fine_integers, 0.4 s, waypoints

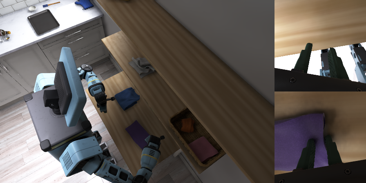R 406 -319 818, -2 12 -99, 15 -98 -12, 22. L 241 96 923, 0 1 -100, -42 -91 -1, 32. Base. Camera 158 -553 2236, 26 43 -87, 85 -53 -1
40580,-31885,81775,-30085,-2304,97,2160,24130,9551,92309,-30588,6677,-40,3219,0,0,0

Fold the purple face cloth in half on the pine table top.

40492,-31426,81675,-30120,-2311,102,1060,24162,9535,92303,-30587,6677,-46,3219,-23,-6,0
